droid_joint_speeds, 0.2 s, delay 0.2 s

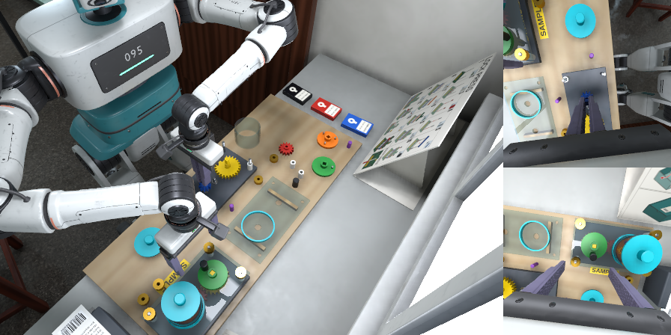R joints 96 35 -96 89 -86 87 -132, 511 -177 105, 1 0 -100, 8 -100 0, 106. L joints 101 9 -102 102 -81 78 5, 369 -23 90, 0 0 -100, -100 -8 0, 9. Torso joints 307. Base. Camera 820 -324 909, -38 42 -82, 73 68 0

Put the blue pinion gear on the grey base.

[0.00, 0.00, 0.00, 0.01, 0.00, 0.00, 0.01, 0.17, 0.00, 0.00, -0.01, 0.01, -0.01, -0.01, 0.01, 1.00, 0.000, 0.000, 0.000, 0.00]
